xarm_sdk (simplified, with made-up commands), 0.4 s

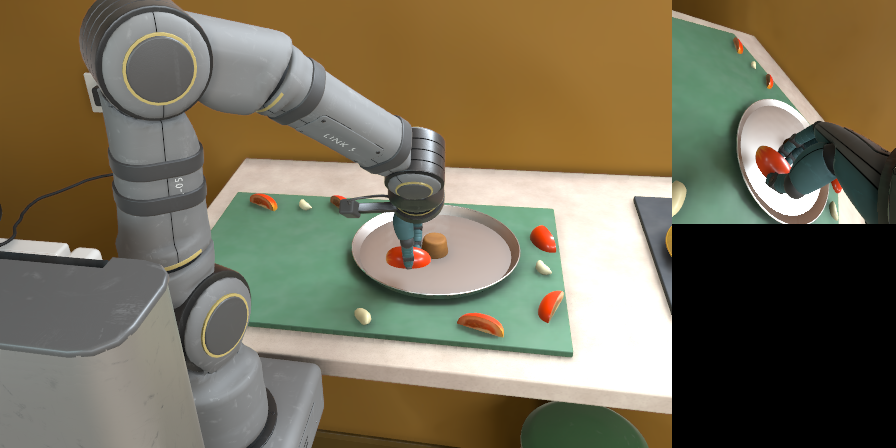R 333 -189 957, -1 -1 -100, 100 7 -1, 15, tips 13 25 104, 18 52 105, 3 52 105. Base. Camera -423 -284 1461, 83 22 -51, 22 -97 -5
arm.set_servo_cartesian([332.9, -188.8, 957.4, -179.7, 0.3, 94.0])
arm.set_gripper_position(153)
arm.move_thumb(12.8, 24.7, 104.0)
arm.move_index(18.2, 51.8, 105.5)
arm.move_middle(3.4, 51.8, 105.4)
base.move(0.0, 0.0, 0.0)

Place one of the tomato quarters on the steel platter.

arm.set_servo_cartesian([421.5, -151.8, 945.9, -179.8, 0.0, 91.0])
arm.set_gripper_position(4)
arm.move_thumb(12.9, 30.2, 102.6)
arm.move_index(18.0, 48.5, 104.6)
arm.move_middle(3.4, 49.5, 104.6)
base.move(-0.1, 0.0, 0.0)
